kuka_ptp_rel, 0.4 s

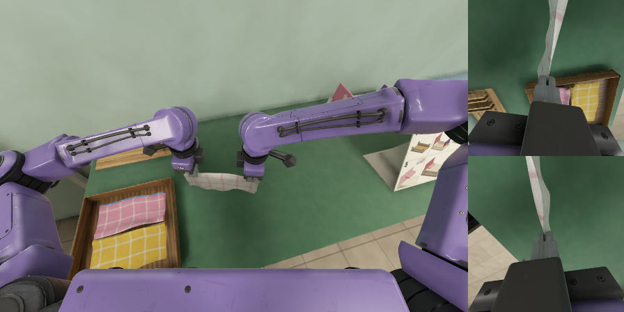R joints 124 27 61 121 -46 -78 18, 380 -54 200, 0 1 -100, 100 -9 0, 2. L joints 83 48 100 124 -50 -120 21, 397 129 201, 0 1 -100, -100 9 1, 2. Torso joints 758. Base. Head 0 55. Camera 124 -2 683, 57 0 -82, 0 -100 0

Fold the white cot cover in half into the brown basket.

R: PTP_REL {A1 -0.18, A2 0.20, A3 -0.11, A4 -0.07, A5 -0.18, A6 0.13, A7 -0.27}
R: GRIP(4.0)
L: PTP_REL {A1 0.08, A2 -0.24, A3 -0.14, A4 -0.28, A5 0.03, A6 -0.09, A7 0.02}
L: GRIP(3.6)
SET_base({forward -20.5, left -1.9, turn_left 10.63})
